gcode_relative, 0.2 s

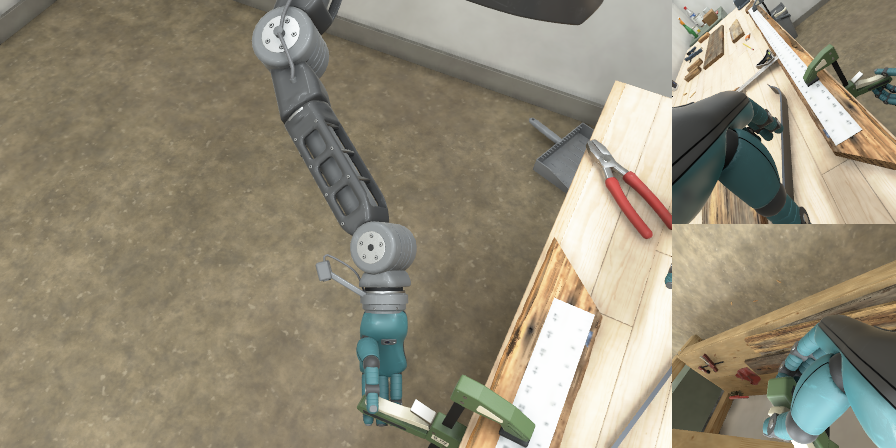R 733 117 777, 91 42 8, 3 12 -99, 28, tips 13 15 124, 21 57 122, 4 60 121, -12 62 120. L 489 365 1039, 0 0 -100, -100 0 0, 96, tips 15 12 123, 21 -106 124, 4 -106 125, -13 -107 122. Camera 1029 220 1630, -52 -28 -81, -47 88 0

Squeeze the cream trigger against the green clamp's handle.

T1 G91 G1 X1.4 Y0.2 Z8.3 A0.0 B0.0 C0.0 S14.2
T1 M100 (thumb) -5.9 -35.9 17.0
T1 M100 (index) 0.0 5.3 2.8
T1 M100 (ring) 0.0 0.4 -0.8
T2 G91 G1 X0.1 Y-0.1 Z0.0
